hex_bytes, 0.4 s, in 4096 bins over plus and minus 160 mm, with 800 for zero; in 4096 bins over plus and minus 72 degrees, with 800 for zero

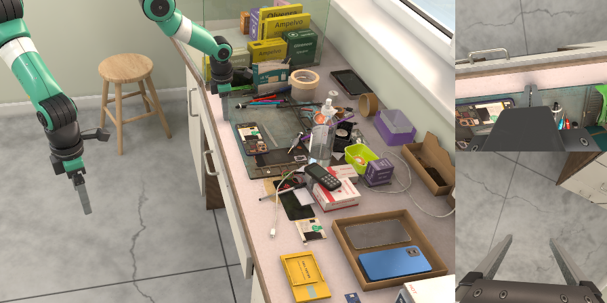R -333 760 742, 2 100 0, 48 -1 -88, 80. L 9 840 1201, 9 100 1, -17 0 99, 3. Base. Camera 1616, 1 64 77, 100 -2 0

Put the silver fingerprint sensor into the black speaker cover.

8008008008008008000007FF7FF7CF800800800ECC800800800
